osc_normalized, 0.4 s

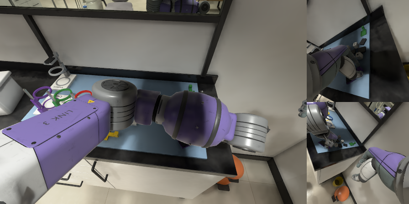R 346 -372 201, -1 0 -100, 84 54 0, 17, tips 15 25 125, 15 69 126, 6 44 74, -10 40 66. L 369 -128 34, -2 5 -100, -89 -46 0, 9, tips 15 -30 124, 16 -63 126, 6 -43 74, -10 -40 66. Base. Head 6 49. Camera 106 8 496, 65 7 -75, 10 -99 0

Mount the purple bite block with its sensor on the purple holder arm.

[0.000, 0.000, 0.000, 0.000, 0.000, 0.000, 0.66, 0.000, 0.000, 0.000, 0.000, 0.000, 0.000, 0.000, 0.000, 0.000, 0.000, 0.000, 0.000, -0.003, 0.000, -0.014, 0.000, 0.000, 0.000, 1.00, 0.001, -0.022, 0.000, 0.007, 0.034, 0.001, 0.003, 0.000, 0.007, 0.000, 0.000, 0.000, 0.000, 0.000, 0.000, 0.000, 0.000]
